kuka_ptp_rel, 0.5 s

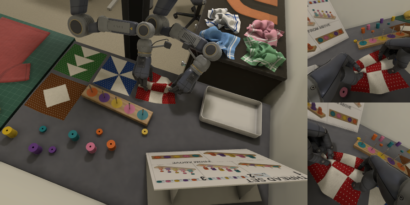R joints -1 29 -71 89 -10 -86 98, 424 84 15, 8 25 -96, 94 -34 -1, 28, tips 15 17 125, 15 77 126, 6 43 74, -10 40 66, -21 40 59. L joints -36 29 79 92 17 -99 -49, 456 188 31, -16 -44 -88, -94 33 0, 0, tips 16 -39 123, 17 -53 124, 7 -45 63, -10 -43 56, -22 -42 51. Torso joints 619. Base. Camera 932 43 740, -49 8 -87, 0 100 9

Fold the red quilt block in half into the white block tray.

R: PTP_REL {A1 0.28, A2 -0.18, A3 -0.11, A4 0.18, A5 -0.13, A6 0.03, A7 -0.12}
R: GRIP(15.0)
R: SET_thumb({thumb_x 0.5, thumb_y 6.6, thumb_z -0.4})
R: SET_index({index_x -0.2, index_y -4.0, index_z -0.4})
L: PTP_REL {A1 -0.05, A2 -0.02, A3 0.03, A4 0.06, A5 0.02, A6 -0.02, A7 0.01}
